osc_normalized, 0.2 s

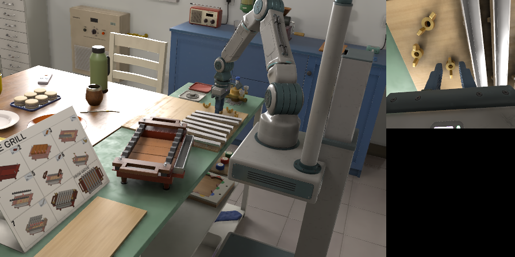R 403 -341 34, 0 0 -100, 7 100 0, 31. Base. Camera -164 1429 802, 33 -84 -43, -92 -39 7

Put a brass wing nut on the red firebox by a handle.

[-0.001, 0.000, -0.040, 0.000, 0.000, 0.000, 0.43, 0.000, 0.000, 0.000]
